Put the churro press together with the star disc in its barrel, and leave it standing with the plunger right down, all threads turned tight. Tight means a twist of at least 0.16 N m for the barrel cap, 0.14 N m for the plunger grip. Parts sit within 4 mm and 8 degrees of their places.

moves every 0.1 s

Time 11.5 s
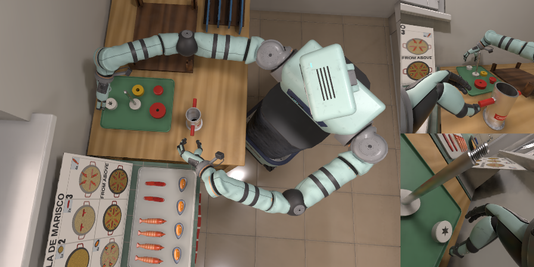C578 R403745340470595507475500403065t513500605i520579605m505578605e489711383 L491732294503562579600503494034t513484604i518437605m504437605e582729241

R504497500 L503497500
R505496500 L504496500
R505496500
hold
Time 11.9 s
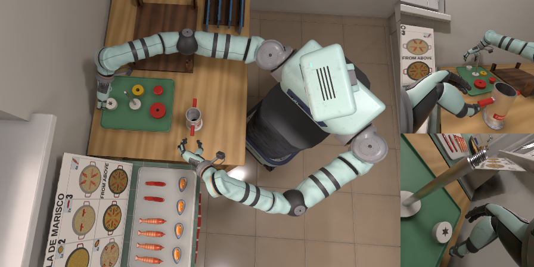C578 R404744340470595507475500403065t513500605i520579605m505578605e489711384 L492732294503562579600503494034t513484604i518437605m504437605e582729240

hold
R503504500m500499500 L501501504i500501500m500501500
R503510500 L502505509m500501500
R502517501t500505500i500498500m500497500e500506497 L503509514t500495500i500504500m500502500
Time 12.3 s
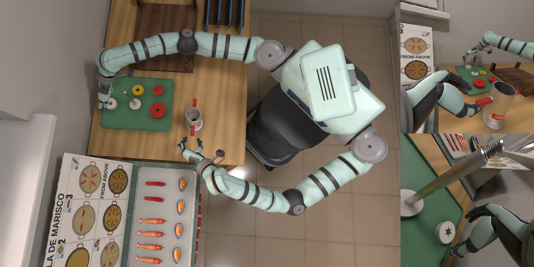C578 R404747340470595507475500403065t513500605i520579605m505578605e489713385 L492733296503562579600503494033t513484604i518438605m504438605e582730241

R503521501t500501500m500498500 L503511517500500501500t500499500i500502500
R503520500t500501500i500499500 L502510517t500498500i500502500
R503517500t500507500i500496500m500496500 L502509515t500493499i500505499m500503500
R503512500t500504500i500496500m500495500 L502507511t500496500i500505500m500504500
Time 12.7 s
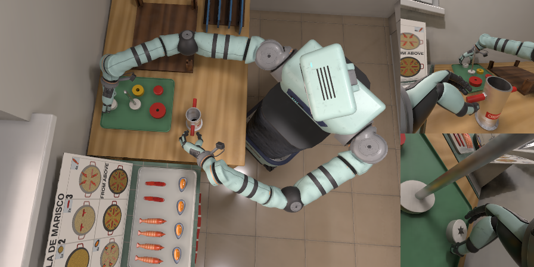C578 R404757340470595507475500403057t513505605i520576605m505574605e489716386 L492739303503562579600504494025t513479604i518443605m504440605e582733243

R502506500t500509500i500491500m500490500 L502504507i500505500m500505500
R502502500t500509500i500489500m500495500 Lt500498500i500504500m500505500
R503499500t500503500i500494500m500495500 L502499501t500498500i500505500m500505500
Rt500497500i500499500m500500499 Lt500497500i500505500m500505500
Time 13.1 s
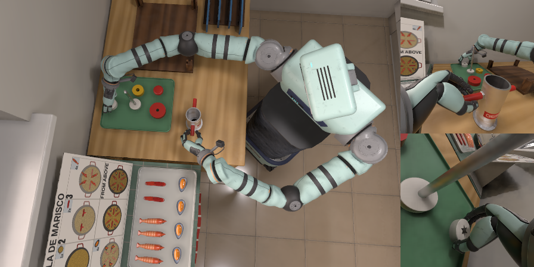C578 R404759340470595507475500403046t513509605i520568606m505568605e489717386 L492740305503562579600504494016t513476604i518448605m504446605e582734244

Rt500504499i500498499m500496499 Li500504500m500505500
Rt501512499i500495500m500494499 Lt500497500i500499500m500505500
Rt501518497i499493499m500492499 Lt500497500i500499500m500505500
Lt500497500m500505500
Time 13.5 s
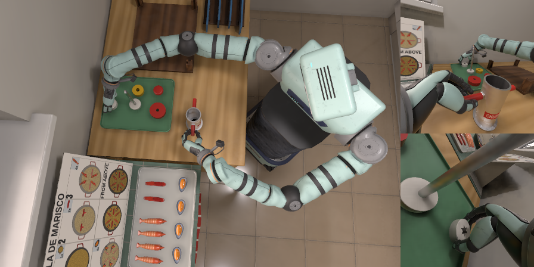C578 R404759340470595507475500403044t513510605i520567605m505567605e489717386 L492740305503562579600504494012t513474604i518449605m504450606e582734244

Rt501518497i499491499m500491498 Lt500497499i500504499m500501499
Rm500490498 L502498500t500491497i500508498m500503498
Lt501485495i499511496m500504497
R503496500 Lt500490497i499506498m500504498
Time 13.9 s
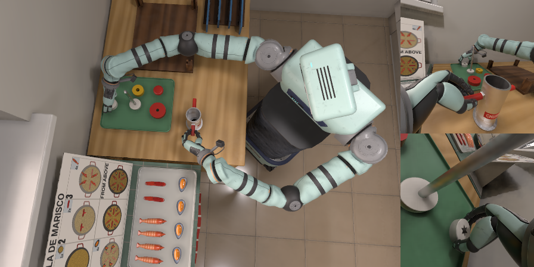C578 R404759340470595507475500403043t513511604i520567605m505567605e489717386 L492740305503562579600504494008t513473604i518452605m503451605e582734244

R503489500 Li499506498m500504498
R503479501
R505464501
R506452500
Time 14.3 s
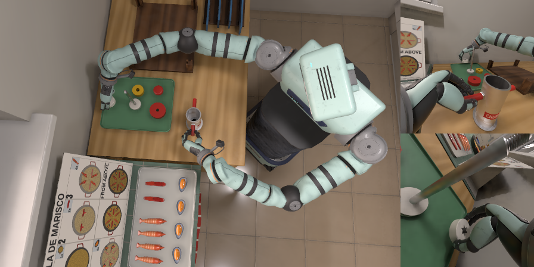C578 R405748340470595507475500403043t513511604i520567605m505567605e490713387 L492740305503561579600504494009t513473604i517452605m503451605e582734244

R506445501500501500500
R507443501
R509443500500501500500
R511444499501502500500
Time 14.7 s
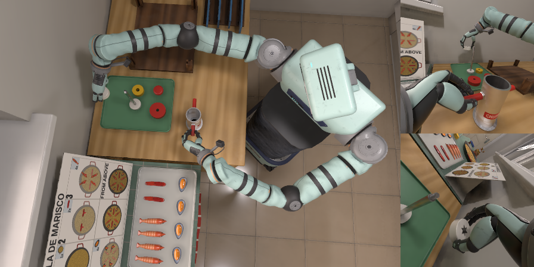C578 R407726341470595507474500403043t513511604i520567605m505567605e490703385 L492740305503561579600504494009t513473604i517452605m503451605e582734244

R520450497501504500500
R531459494500505500500e507484520
R542473491499507500500
R551486488500509500500
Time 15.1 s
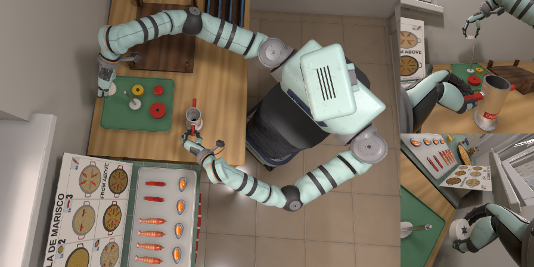C578 R422708338470595511464500407043t513511604i520567605m505567605e493695394 L492740305503561579600504494009t513473604i517452605m503451605e582734244

R555496486500509500500
R557502485499509499500
R557505485499509499500
R557507486500508498500
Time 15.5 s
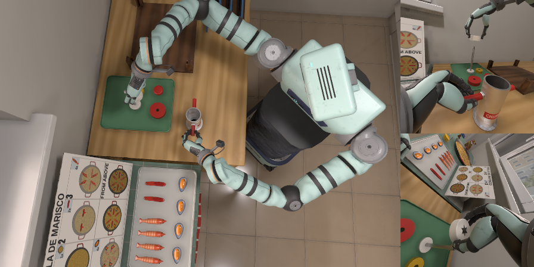C578 R446710332471595515451499413043t513511604i520567605m505567605e500692407 L492740305503561579600504494009t513473604i517452605m503451605e582734244

R556509487500508498500
R556511487500508499500
R556512487500508499500
R556512487500508498500
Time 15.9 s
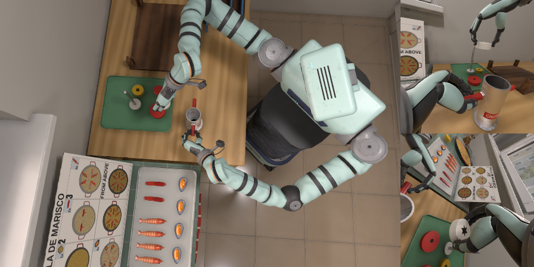C578 R470715326474595519440499420043t513511604i520567605m505567605e502690409 L492740305503561579600504494009t513473604i517452605m503451605e582734244

R555513487500507498500
R553514488500507499500
R545514490500506499500
R535514492500505498500
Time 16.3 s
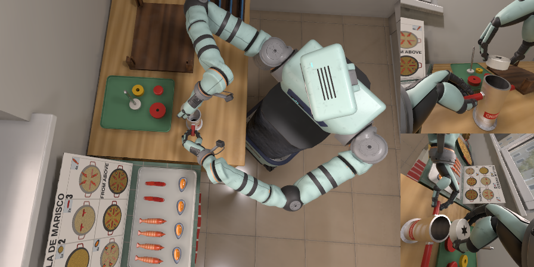C578 R490721322476595520433499426043t513511604i520567605m505567605e498690402 L492740305503561579600504494009t513473604i517452605m503451605e581734244

R522511495
R511508498501501499500
R505503500
R503500500
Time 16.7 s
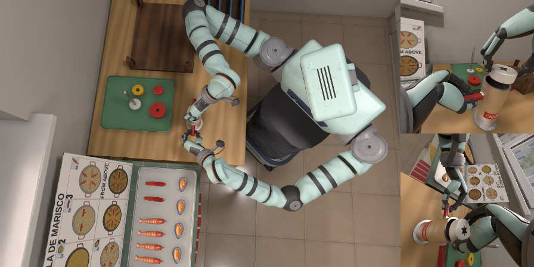C578 R494724321477595522431500428043t513511604i520567605m505567605e496690399 L492740305503562579600504494009t513473604i517452605m503451605e581734244

hold
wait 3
R501498499
R500499499
hold
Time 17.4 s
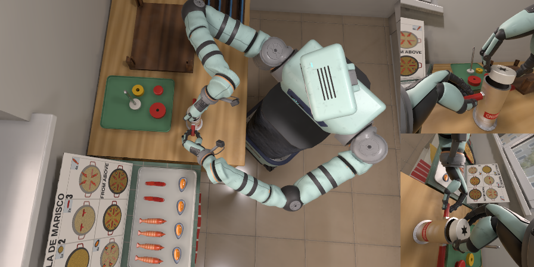C578 R494725321478595522431500427043t513511604i520567605m505567605e496691398 L492740305503561579600504494009t513473604i517452605m503451605e581734244

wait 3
R501499500
R501501499499500501500
R501503499
R500503499
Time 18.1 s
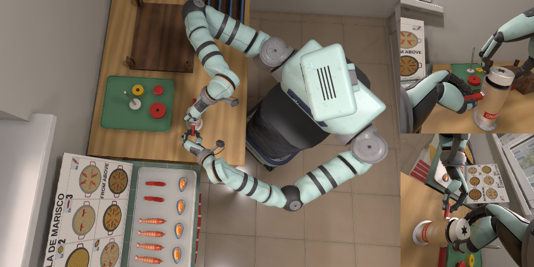C578 R494726320477595521431499427043t513511604i520567605m505567605e496691399 L492740305503562579600504494009t513473604i517452605m503451605e581734244

R500503499499500500500
R502504500
R502503500
R501502500
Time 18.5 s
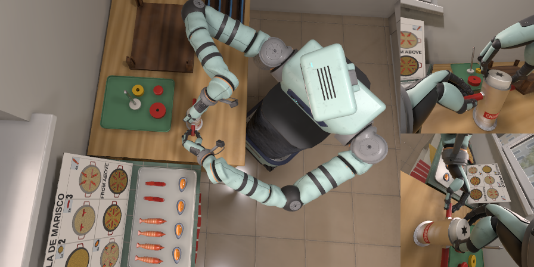C578 R494728320477595520431499427043t513511604i520567605m505567605e496692399 L492740305503562579600504494009t513473604i517452605m503451605e581734244

R501501500
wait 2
Rt501513499i499493500m500493499
Rt500504500i500498500m500498500
R502497500t500499500i500501500m500501500
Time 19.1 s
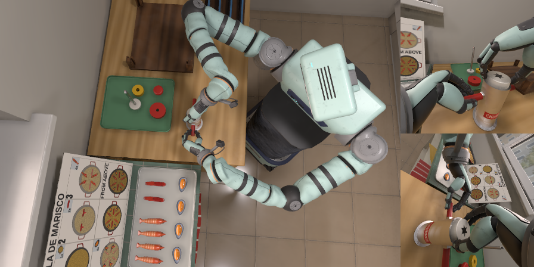C578 R493729320477595520431499427044t513511605i520567606m505567605e496692399 L492740305503561579600504494009t513473604i517452605m503451605e581734244

R502496500t500499500i500501500m500501500
R500488500499500501500t500498500i500502500m500502500
R497478502498500502500t500504500i500499500m500498500
R488470506493501506500t500511499i499495499m500495499 Lt499491497
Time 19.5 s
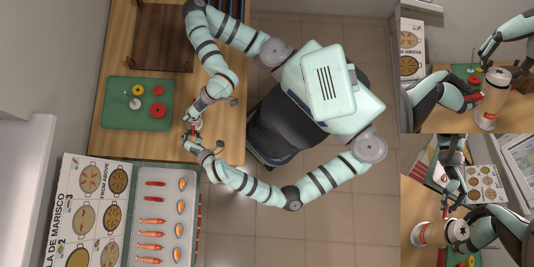C578 R493724320476595519431497428047t513509605i520569606m505569605e497691400 L492740305503561579600504494009t513473604i517452605m503451605e581734244

R478467509486502510500t501517498i499492499m500492498
R469473513481503514500t501517497i499491499m500491498
R463480515479504516500t500500501i500497501m500497501
R476488510486502511500t499497501i501500500m500501501
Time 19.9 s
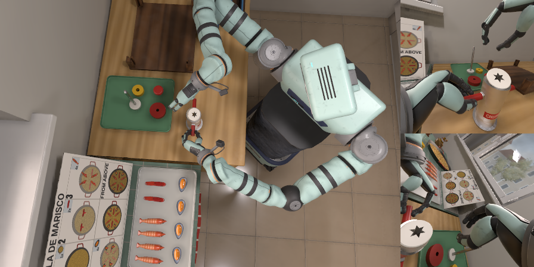C578 R478713325458591496431465436022t514525603i519560605m505560604e507688416 L492740305503562579600504494009t512473604i517452605m503451605e582734244

R493495504t500503500i500497500m500498500
Rt499497500i500499500m500499500
Ri500499500
Ri500501500m500501501
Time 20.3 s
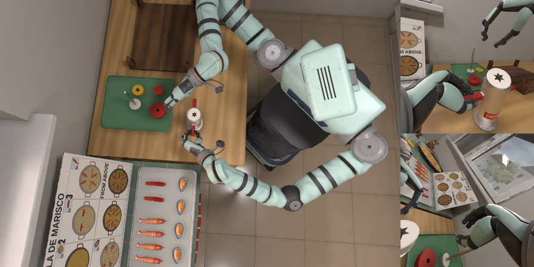C578 R476712326455589492433460437026t513521604i520560605m505560605e510687419 L492740305503561579600504494009t512473604i517452605m503451605e582734244

R504499499502500499500t500491500i500507500m500507500
R508500497505499498500t500487500i500512500m500512500
R513502494508497496500t500485500i500515500m500514500
R518504491512496494500m500510500
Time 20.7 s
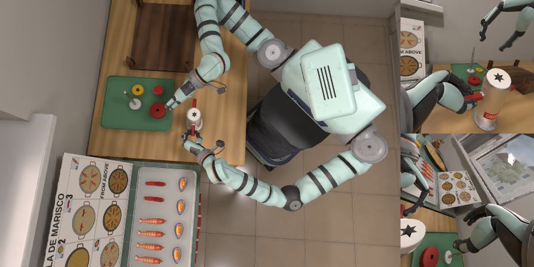C578 R479713325459591497433467433048t512509604i520570605m505570605e507688416 L492740305503562579600504494009t512473604i517452605m503451605e581734244

R520506490514496494500
R521506489515496493500
R522506490514496494500
R522506490512497495500
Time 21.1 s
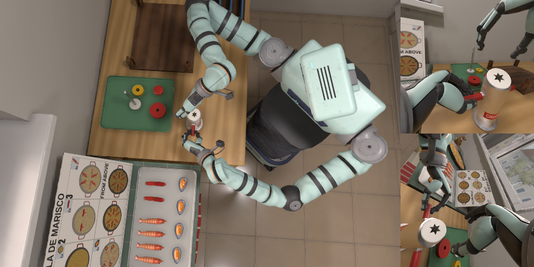C578 R488716321467593515435489425060t512503604i520576605m505575605e498690403 L492740305503561579600504494009t512473604i517452605m503451605e581734244

R520507491509498496500
R518507492506498497500
R515505495
R511503497501500500500
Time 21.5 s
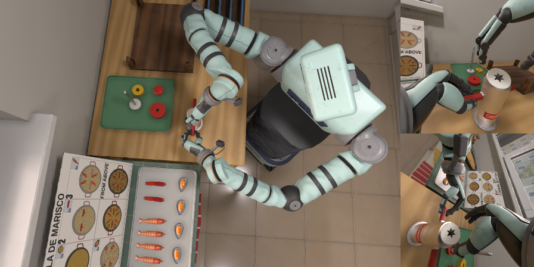C578 R495720318471593523437499422060t512503604i520576605m505575605e495690394 L492740305503561579600504494009t512473604i517452605m503451605e581734244

R506501498
hold
hold
R501501501t500501500i500499500m500499500
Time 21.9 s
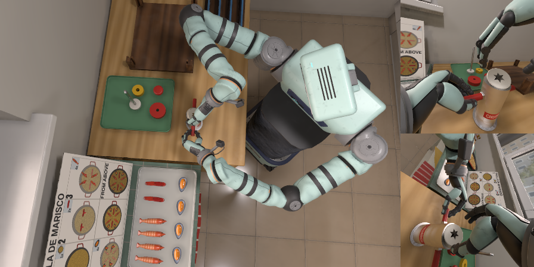C578 R497721317471593524437500422060t512503604i520576605m505575605e494690393 L492740305503562579600504494009t512473604i517452605m503451605e581734244

R500505501501499500500
R499508502
R498511503500499501500
R498511503500499501500
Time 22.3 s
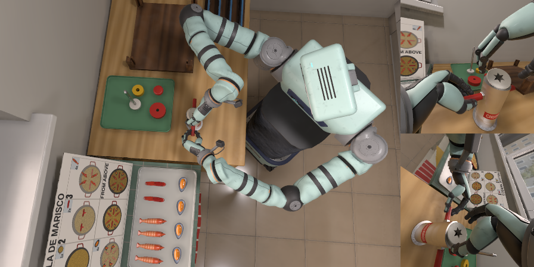C578 R496724318470592524438500422058t512504604i520575605m505575605e494692395 L492740305503561579600504494009t512473604i517452605m503451605e581734244

R499509503t500504500i500496500m500497500
R499506502t500507500i500491500m500492500
R500503501i500489500m500490500
Rt500506500i500495500m500495500
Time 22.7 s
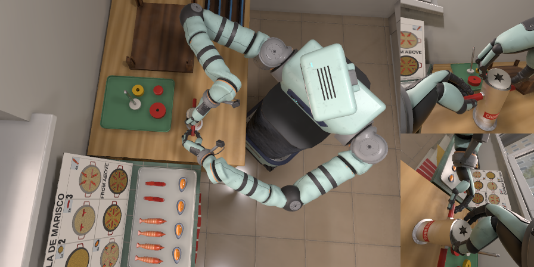C578 R494729319470592524438500421047t512509604i520568605m505568605e494694396 L492740305503562579600504494009t512473604i517452605m503451605e581734244

R501499500t500501500i500501500m500500501
Rt501506500i500498500m500498499
Rt501513500i500494500m500494499
Rt501517498i499491499m500492498
Rm500492498
Rt501517497i499490499m500491498
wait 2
R501497500500500499500
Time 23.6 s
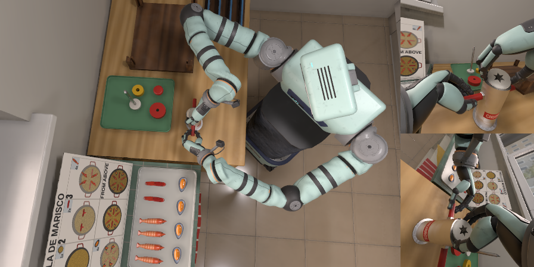C578 R494729319470592524438500421043t512511604i520567605m505567605e495694396 L492740305503561579600504494009t512473604i517452605m503451605e581734244

R501496500499500498500
R501494501496500495500
R500493502494500492500
R499493502493500490500
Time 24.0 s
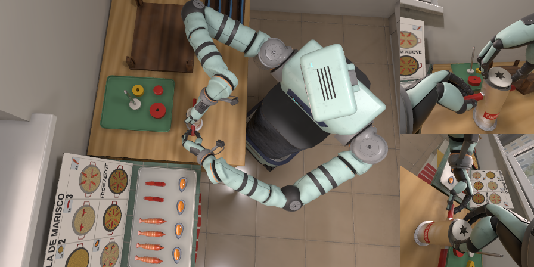C578 R494727320477595519438501421043t513511604i520566605m505567605e496693400 L492740305503561579600504494009t512473604i517452605m503451605e581734244

R499494502492500488500
R499495502491500487500
R499495502490500487500
R499495502490500487500
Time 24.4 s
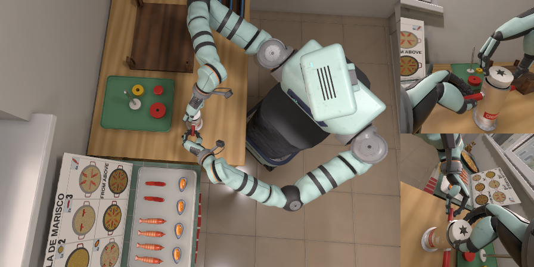C578 R494726320496600506439502421043t513511604i520566605m505567605e501692409 L492740305503561579600504494009t512473604i517452605m503451605e582734244

R499496501491500488500 Lt501491497m501505498
R499496501493500491500
R500497501495500494500
R501498501498500497500
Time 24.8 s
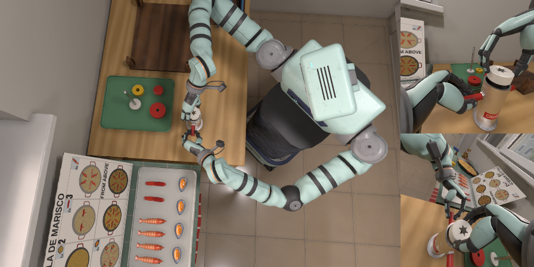C578 R493725320510599495439502421043t513511604i520566605m505567605e506690415 L492740305503561579600504494009t513473604i517452605m504451605e582734244

R502498500
hold
hold
R501499500499500499500
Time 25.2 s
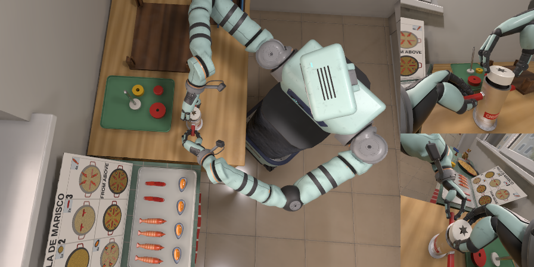C578 R493725320512599495439503421043t513511604i520566605m505567605e506690415 L492740305503562579600504494009t513473604i517452605m504451605e582734244

R501500500
R500502501499500499500
R500504501498500499500
R501505500
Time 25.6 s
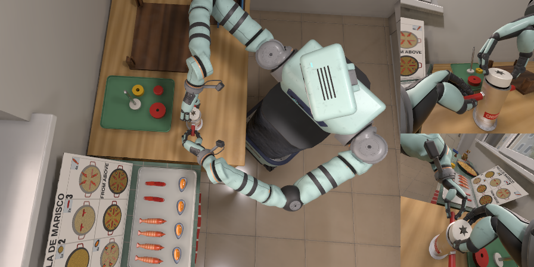C578 R493727320513599492439502421043t513511604i520566605m505567605e507689416 L492740305503562579600504494009t513473604i517452605m504451605e582734244

R502504500
R502503500
R501502500
hold
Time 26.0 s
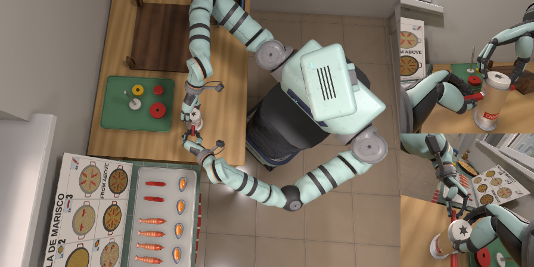C578 R493729320513599492439502421043t513511604i520566605m505567605e507690417 L492740305503562579600504494009t513473604i517452605m504451605e582734244

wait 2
Rt501509499i499495499m500496499
Rt499500500i500499500m500499500
Rt500499500i500501500m500501500
Rt500499500i500502500m500502500
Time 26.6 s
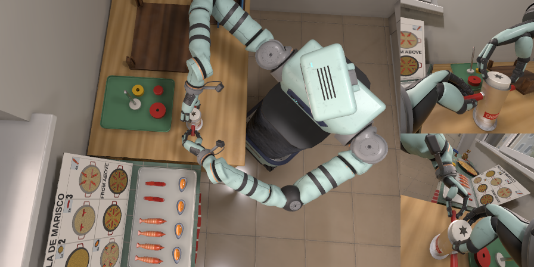C578 R493729320513599492439502421046t512509604i520567605m505567605e507690417 L492740305503562579600504494009t513473604i517452605m504451605e582734244

Rt500499500i500503500m500503500
Rt500498500i500503500m500503500
Rt500495500i500506500m500505500
Rt500496500
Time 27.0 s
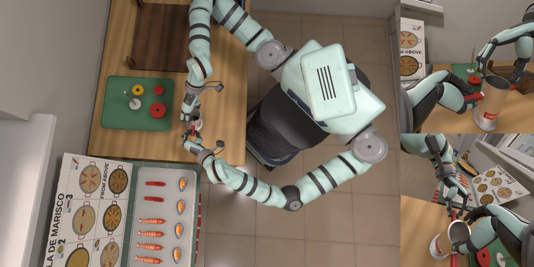C578 R493729320513599492439502421051t512507604i520571605m506571605e507690417 L492740305503562579600504494009t513473604i517452605m504451605e582734244

Ri500503500
hold
Rm500501500
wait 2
R501489501
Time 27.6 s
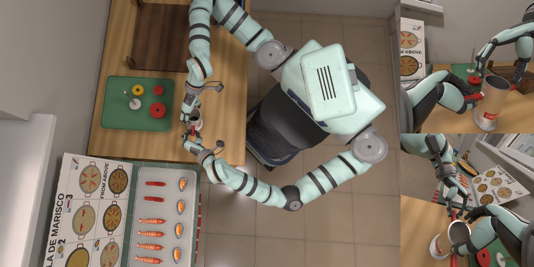C578 R493728320513599492439502421057t512504604i520574605m506574605e507690417 L492740305503561579600504494009t513473604i517452605m504451605e582734244

R499478501499501502500t501503500i500498500m500497500
R492471504497503508500t501509500i500492500m500491500
R485468507495505513500t500513500i500488500m500488500
R478473510492507518500t500512500i500488500m500489500
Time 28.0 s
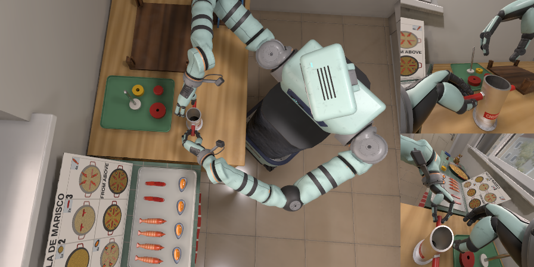C578 R487716322499599486435488425039t513513604i520565606m506565605e510687419 L492740305503561579600504494009t513473604i517452605m504451605e582734244

R472481511491509523500t500503500i500499500m500499500
R469485512491510525500t501508499i499497499m500497499
R467487513491510523500t500502500i500497500m500498500
R463489514492511519500i500497500m500498500
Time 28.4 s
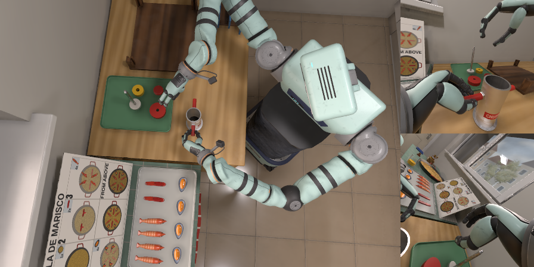C578 R473711327466591477434460436030t513519604i520562605m506562605e519683425 L492740305503561579600504494009t513473604i517452605m504451605e582734244

R458490515495511514500t500507498i500494499m500495499
R453493515499512504500t500501500i500499500m500499500
R451497515503512493500t500506499i500497499m500497499
R452500514506512484500t500496501i500502501m500501501
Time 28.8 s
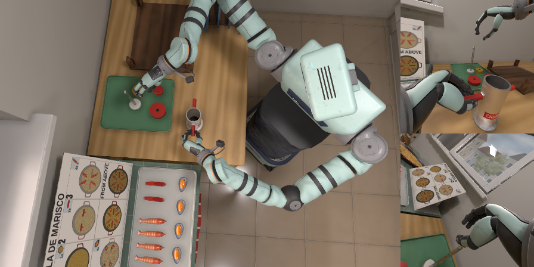C578 R450708334460590484424457450022t513523604i520558605m506558604e516684423 L492740305503562579600504494009t513473604i517452605m504451605e582734244

R456502512507511479500
R460503510507509477500e463521464
R463504510508508477500e465518458
R473503507507506482500
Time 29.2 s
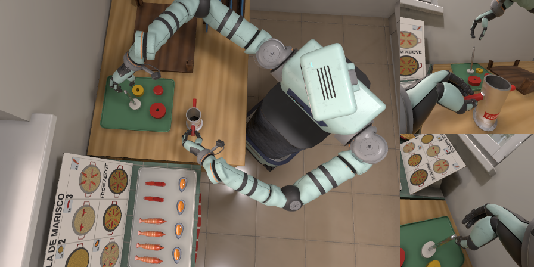C578 R433710340492600497409491458028t513519604i520560606m506560605e501692409 L492740305503562579600504494009t513473604i517452605m504452605e582734244

R483503504504504487500
R493500502502502494500
hold
R502498500501500500500
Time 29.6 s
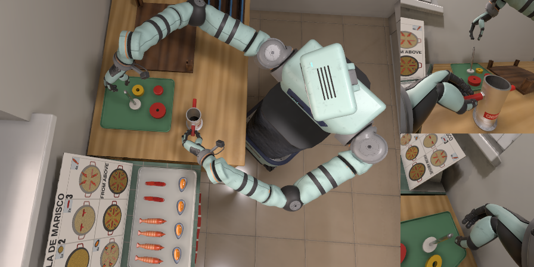C578 R430711341500600500408500461028t513519604i520560606m506560605e497694402 L492740305503562579600504494009t513473604i517452605m504451605e582734244

hold
hold
R502504499t500503500i500496500m500497500
R502511499i500497499m500498499
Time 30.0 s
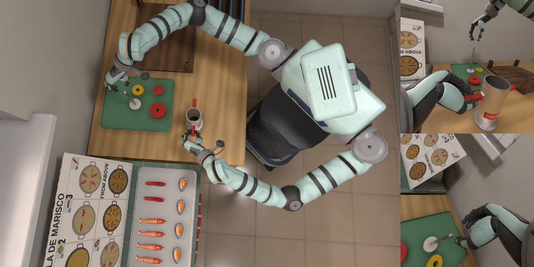C578 R430712340501600500408501461027t513519604i520559606m506559605e497695402 L492740305503562579600504494009t513473604i517452605m504451605e582734244

R502518500t500508499i500495499m500496499
R502522500t499500500i500499500m500499500
R502521500t500503499i500498500m500498500
R502518500t500500501m500499501
